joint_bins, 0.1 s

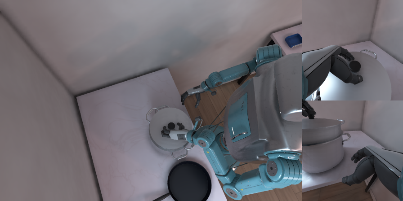R joints -26 27 -13 119 25 -34 43, 315 -162 81, 11 61 -79, 98 -18 0, 65, tips 15 7 125, 21 86 125, 4 87 126. L joints 14 15 -41 124 -4 -76 84, 429 26 220, 23 -59 -77, -92 -39 2, 65, tips 15 -9 124, 21 -85 125, 4 -94 124. Torso joints 431. Base. Camera 513 338 1380, 3 -36 -93, -100 -8 0

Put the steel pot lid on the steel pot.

128 128 128 129 128 127 128 172 128 128 128 128 128 128 128 128 128 133 134 132 133 137 123 128 165 128 128 128 128 128 128 128 131 128 127 128 128 128
